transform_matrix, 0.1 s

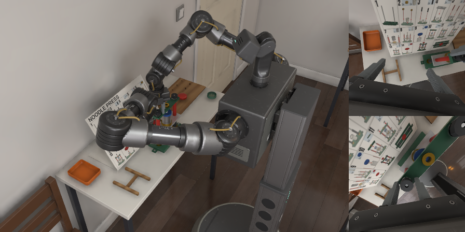R 489 52 233, 0 0 -100, -61 -79 0, 41. L 485 233 252, 45 -19 -87, -38 -92 0, 110. Base. Camera -260 1092 1322, 40 -64 -66, -85 -53 -1
right matrix: 0.790 -0.613 0.001 0.489 -0.613 -0.790 0.001 0.052 0.000 -0.001 -1.000 0.233; gripper: 0.041
left matrix: 0.807 -0.385 0.447 0.485 -0.336 -0.923 -0.188 0.233 0.485 0.002 -0.874 0.252; gripper: 0.110
base: 0.000 0.000 0.000

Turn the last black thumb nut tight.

right matrix: 0.992 -0.128 0.000 0.489 -0.128 -0.992 0.001 0.052 0.000 -0.001 -1.000 0.234
left matrix: 0.808 -0.385 0.446 0.486 -0.336 -0.923 -0.187 0.234 0.484 0.001 -0.875 0.252
